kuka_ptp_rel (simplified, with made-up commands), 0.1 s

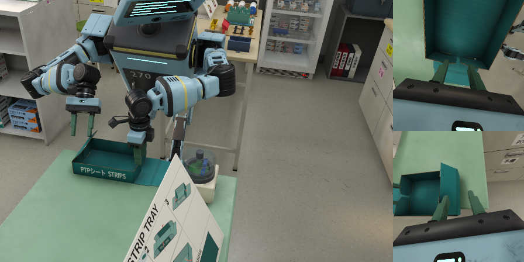R joints 100 32 -60 117 -138 94 58, 580 -110 98, 65 13 -75, 19 -98 0, 45. L joints 132 20 -100 74 -80 87 -37, 606 114 61, 0 1 -100, -100 -1 0, 45. Torso joints 320. Base. Camera 1519 445 824, -82 -13 -56, -20 98 6

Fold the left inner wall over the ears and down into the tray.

R: PTP_REL {A1 -0.43, A2 -1.13, A3 -0.85, A4 -1.58, A5 -1.58, A6 -0.30, A7 0.84}
R: GRIP(44.9)
L: GRIP(46.7)
